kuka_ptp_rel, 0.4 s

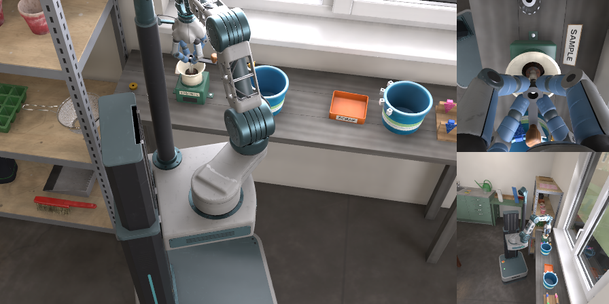R joints -44 -61 21 88 -1 71 82, 67 512 179, 0 0 -100, 91 42 0, 20, tips 0 -19 156, 19 0 157, 0 20 157, -20 0 157. Torso joints 518. Base. Camera -66 -921 1494, 11 61 -79, 98 -19 -1

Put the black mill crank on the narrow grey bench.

PTP_REL {A1 -3.16, A2 -0.57, A3 -2.51, A4 -1.68, A5 -0.05, A6 4.18, A7 3.79}
GRIP(4.8)
SET_thumb({thumb_x 0.0, thumb_y -0.6, thumb_z 1.1})
